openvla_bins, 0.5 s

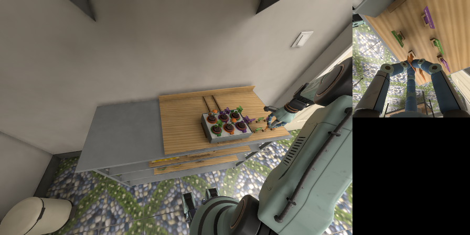R 568 49 706, -1 60 80, 78 -50 38, 0, tips 0 -7 146, 8 4 146, -6 3 147. Base. Camera 668, 0 -61 -79

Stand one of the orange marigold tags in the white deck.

129 125 123 128 128 128 0 128 128 128 128 128 128 128 128 128 128 128 128
